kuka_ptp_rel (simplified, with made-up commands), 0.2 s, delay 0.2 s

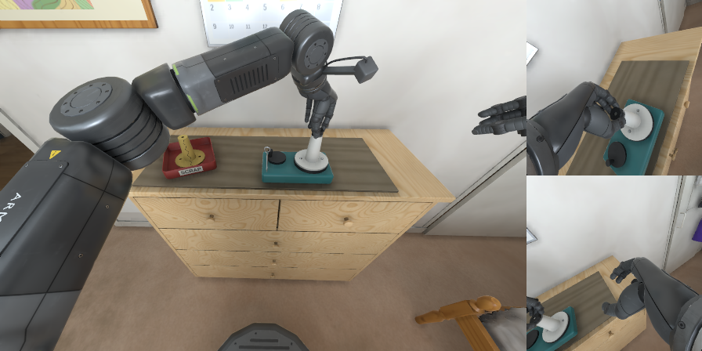R joints 118 94 -69 124 -100 75 -84, 435 -390 251, 57 51 -64, 67 -74 0, 50, tips 15 14 124, 24 79 125, 6 79 125, -10 40 66, -21 39 59. L joints 114 0 -83 63 86 -70 28, 567 -138 160, 0 0 -100, -77 63 0, 18, tips 22 -31 123, 21 -66 126, 3 -62 125, -13 -59 121, -27 -61 110. Torso joints 209. Base. Camera 143 0 398, 72 1 -69, 1 -100 0

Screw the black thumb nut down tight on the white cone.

R: PTP_REL {A1 -0.12, A2 -0.06, A3 -0.11, A4 0.07, A5 -0.15, A6 -0.09, A7 0.13}
R: GRIP(50.1)
L: PTP_REL {A1 -0.91, A2 -0.73, A3 1.04, A4 -3.93, A5 5.02, A6 -0.67, A7 -11.59}
L: GRIP(1.6)
L: SET_thumb({thumb_x -1.9, thumb_y 0.8, thumb_z -0.1})
